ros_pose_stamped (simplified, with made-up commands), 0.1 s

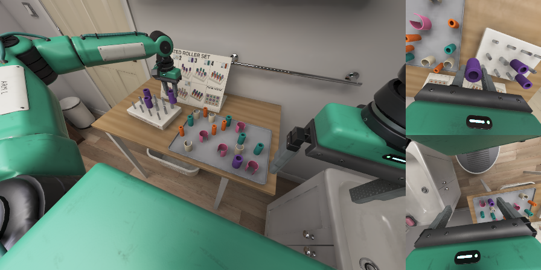R 269 -104 347, 0 1 -100, 0 100 1, 110. L 595 387 178, 0 0 -100, 0 100 0, 37. Camera 125 30 559, 59 24 -77, 38 -92 0
right_pose: {position: {x: 0.2689, y: -0.1039, z: 0.3473}, orientation: {x: 0.001, y: 1.000, z: 0.004, w: 0.002}}
right_gripper: {position: 0.1100}
left_pose: {position: {x: 0.5951, y: 0.3874, z: 0.1781}, orientation: {x: 0.000, y: 1.000, z: -0.002, w: 0.001}}
left_gripper: {position: 0.0371}

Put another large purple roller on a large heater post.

right_pose: {position: {x: 0.2689, y: -0.1041, z: 0.3473}, orientation: {x: 0.000, y: 1.000, z: 0.004, w: 0.002}}
left_pose: {position: {x: 0.5920, y: 0.4483, z: 0.1785}, orientation: {x: -0.001, y: 1.000, z: 0.001, w: 0.001}}
left_gripper: {position: 0.0323}
